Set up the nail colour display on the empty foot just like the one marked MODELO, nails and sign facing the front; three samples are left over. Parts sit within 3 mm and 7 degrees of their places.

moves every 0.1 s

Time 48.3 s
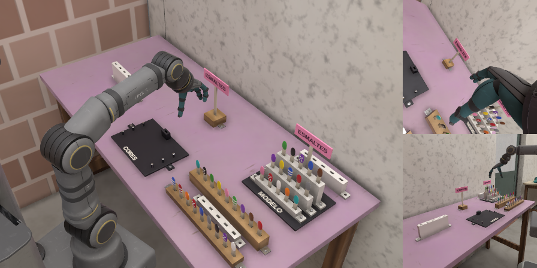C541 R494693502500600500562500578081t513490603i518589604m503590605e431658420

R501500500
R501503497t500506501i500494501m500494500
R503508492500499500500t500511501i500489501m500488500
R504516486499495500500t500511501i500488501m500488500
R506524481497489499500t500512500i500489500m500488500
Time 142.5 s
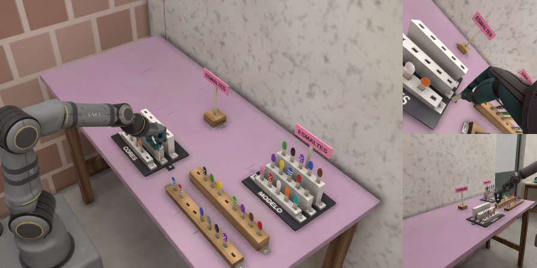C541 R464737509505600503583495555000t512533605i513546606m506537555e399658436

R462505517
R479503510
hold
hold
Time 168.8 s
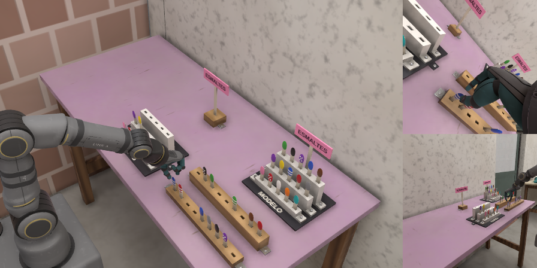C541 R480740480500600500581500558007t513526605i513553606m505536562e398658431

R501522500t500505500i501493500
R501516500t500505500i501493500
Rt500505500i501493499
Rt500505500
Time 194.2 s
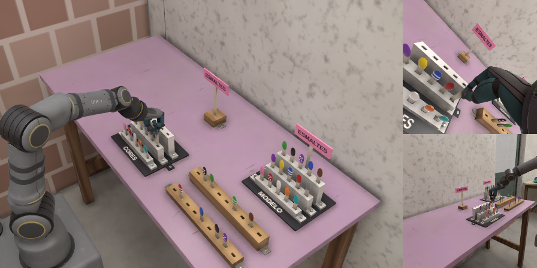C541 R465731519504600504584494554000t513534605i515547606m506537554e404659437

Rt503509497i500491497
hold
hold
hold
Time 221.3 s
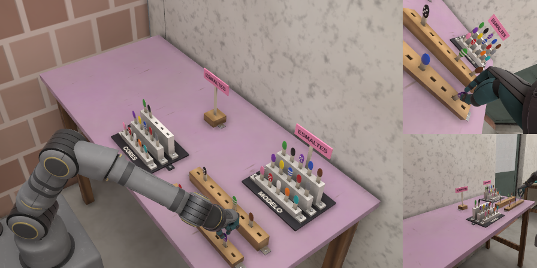C541 R517744429500600500581500559000t513530605i513548606m505536562e427667425

R500509500t500505500i501494499
Rt500503499i501497499
R500500501t500505498i501494498m500500499
R501493501t500508497i501492497m500500497
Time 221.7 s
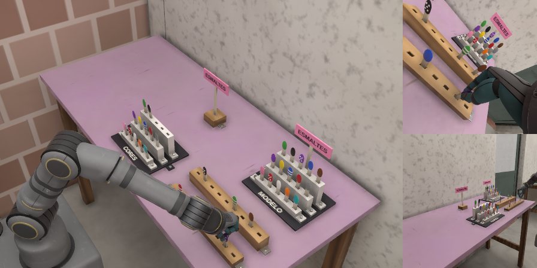C541 R517746429500600500581500559000t513531605i514545606m505536562e428667425

R500484502
R496475510m500500497
R490470522m500500497
R482471538t501508498
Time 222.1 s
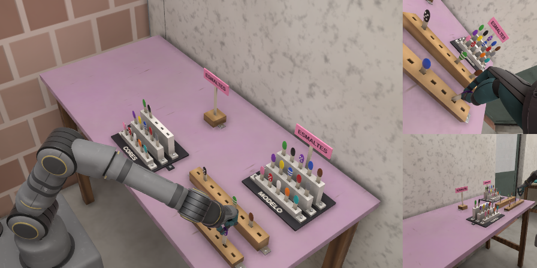C541 R516740431500600500581500559000t512532605i514545606m505537559e425665426

R476475550
R472480558t502507498m500500497
R471484562
R470486564501501500500
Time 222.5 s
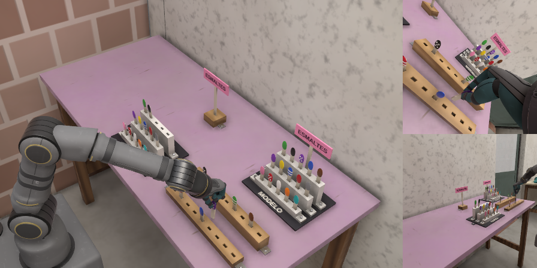C541 R508733448500600500581500559000t513532605i514545606m505537555e414661430

R470487564501501499500
R469488564501501499500
R469488563501501499500
R469489563
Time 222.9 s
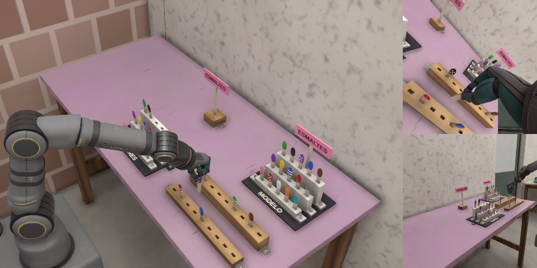C541 R498729469501600501582498558000t513532605i514545606m505537555e406659432

R469489563501501499500
R469490564501502499500
R469491564
R469492564502502500500
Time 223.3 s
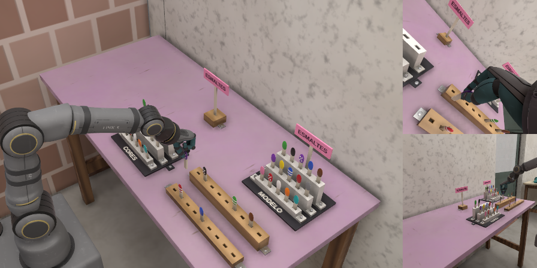C541 R488725490503600501582497556000t513532605i514545606m505537555e402658433

R469492564
R469493564502501499500
R468493563501501499500
R468494563
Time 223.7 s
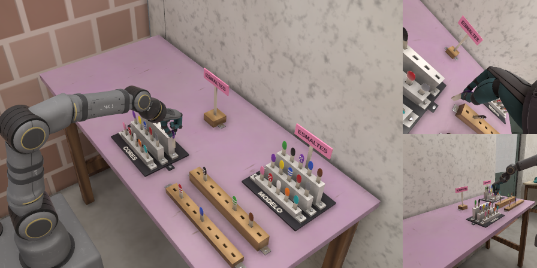C541 R478723510503600502583496556000t513532605i514545606m505537555e403659437

R468496563501502499500
R469498562
R470500559
R476502548
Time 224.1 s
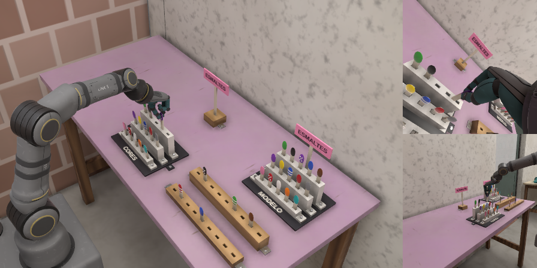C541 R468722531504600502584495554000t513532605i514545606m505537555e408661445

R482504535501500500500
R490504519
hold
hold
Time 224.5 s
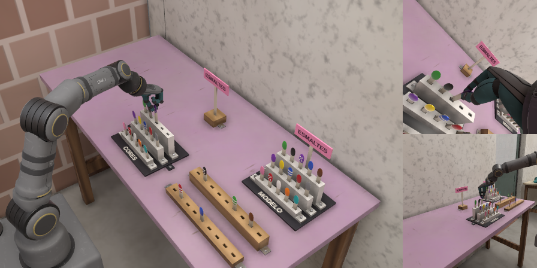C541 R463723540504600503584495554000t513532605i514545606m505537555e410663451

R501500500
hold
hold
R501500500499501500500
R500500501497502499500
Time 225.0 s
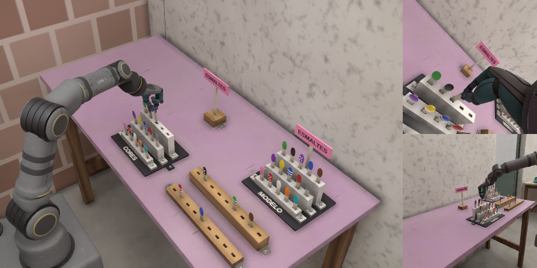C541 R463723540504600503584495554000t513532605i514545606m505537555e410664451

R500501501497503499500
R500503501
R500505500499501499500
R501507500
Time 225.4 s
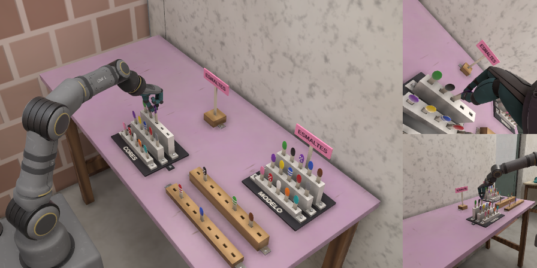C541 R463724540506600500585495552000t513532605i514545606m505537555e410664453

R500508500
R501508500
R501507499
R501507499
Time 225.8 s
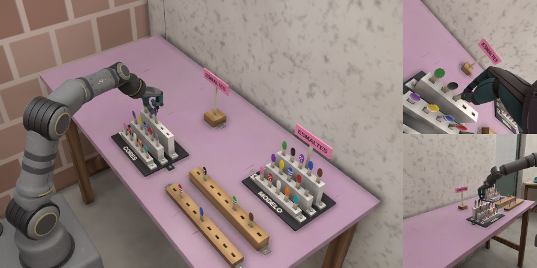C541 R463727540506600500585495552000t513532605i514545606m505537555e410664453

R500507499
hold
hold
hold
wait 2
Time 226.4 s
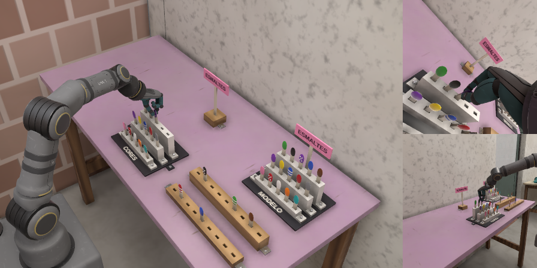C541 R463729540506600500585495552000t513532605i514545606m505537555e410665453

R501500499
R502500499
hold
hold
Rt502508497i501493498m500501499
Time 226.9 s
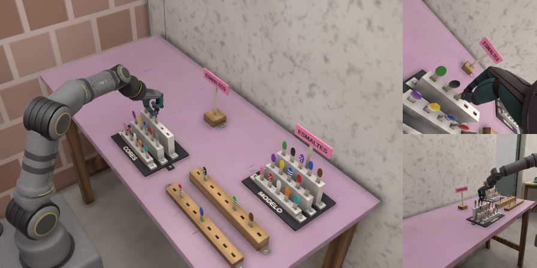C541 R463729540506600500585495552000t513532605i514545606m505537555e411665453

hold
hold
R501499499t501505498i501495498
Rt500501500i500498500
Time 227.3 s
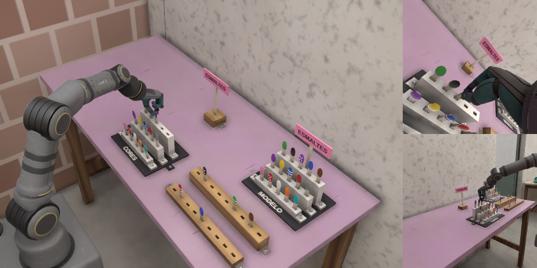C541 R463729540506600500585495552000t513532604i514545606m505538554e411665453

Rt500499500i500501500
R501499500t500499500i500502500
Rt500498500i500502500
R500498500t500498500i499503500
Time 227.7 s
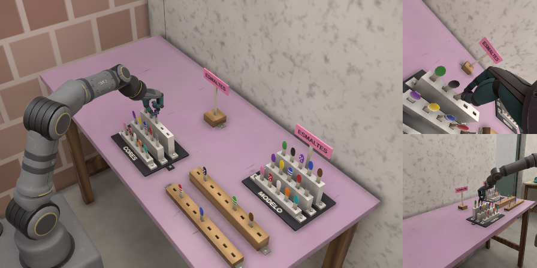C541 R463728540506600500585495552000t513530605i514547606m505538554e411665453

R500491500t500494500i499507500m500500502
R501484498t500495500m500499504
R504477492t500497500m500500504
R508476483m500499505
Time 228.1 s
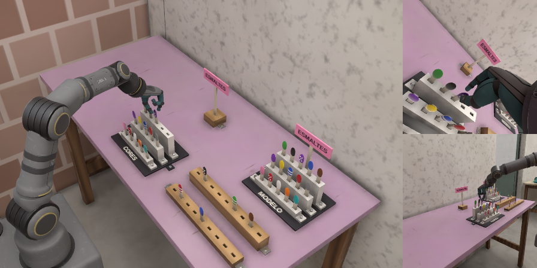C541 R463725540506600500585495552008t513525605i513553606m505537557e410664452

R515485467m500500504
R521497453i500500499m500499503
R526509442500499501500m500500502
R528515437
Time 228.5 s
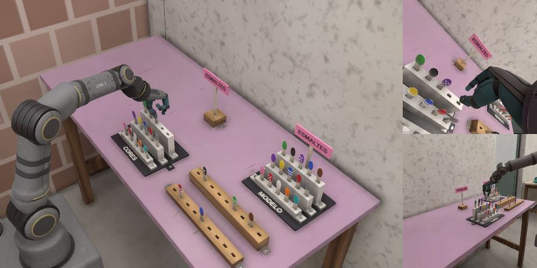C541 R469722527506600500585495552007t513525605i513553605m505536561e407661444

R528517436500498502500
R528518436
R529518436499498502500
R529518436499498502500
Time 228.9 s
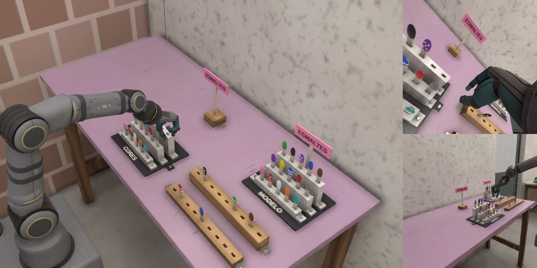C541 R477728507504600501584496554008t513525605i513553605m505536562e402659436

R529517436
R528516435500498502500
R528515435
R529514435500498502500
